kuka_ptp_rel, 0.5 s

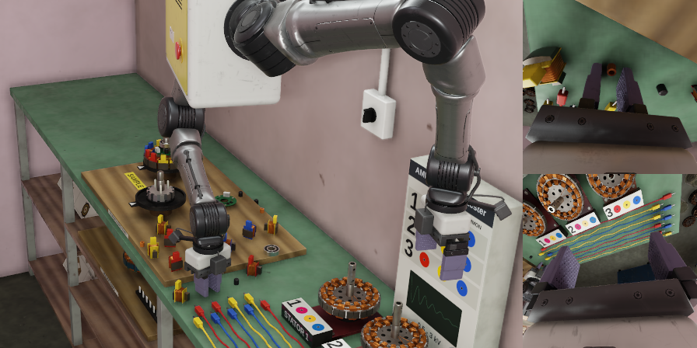R joints -43 121 -12 126 72 -30 56, 301 -447 1135, 0 0 -100, 0 -100 0, 94. L joints -11 20 -84 93 -9 -72 24, -14 30 818, 0 0 -100, 89 45 0, 24. Torso joints 619. Base. Camera -350 -1648 1893, 24 88 -42, 97 -24 4

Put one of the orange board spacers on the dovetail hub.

L: PTP_REL {A1 0.00, A2 -0.11, A3 0.03, A4 -0.38, A5 -0.03, A6 0.24, A7 0.03}
L: GRIP(0.0)
